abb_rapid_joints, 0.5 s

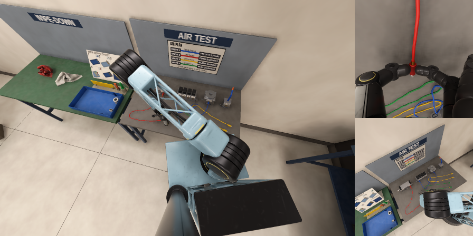R joints -44 69 -14 111 14 6 28, 533 223 25, 7 -21 -98, 100 -5 8, 8, tips 0 -19 158, 30 118 163, 0 12 159, -30 117 163. Torso joints 812. Camera 3 196 1093, 45 -6 -89, -13 -99 0
MoveAbsJ [-44.4,68.8,-14.0,111.0,13.9,5.5,28.4], vmax, fine, tool0;
g_MoveTo 7.6;
Set_thumb [0.0,-18.9,157.9];
Set_index [30.3,118.1,162.8];
Set_middle [0.0,12.0,159.1];
Set_ring [-30.3,117.1,163.5];
Set_torso [812.1];

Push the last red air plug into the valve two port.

MoveAbsJ [-33.2,57.3,-7.4,119.9,7.7,-0.5,20.5], vmax, fine, tool0;
g_MoveTo 0.0;
Set_thumb [0.0,-1.3,148.7];
Set_index [30.3,104.3,172.1];
Set_middle [0.0,-12.3,145.4];
Set_ring [-30.3,108.3,169.7];
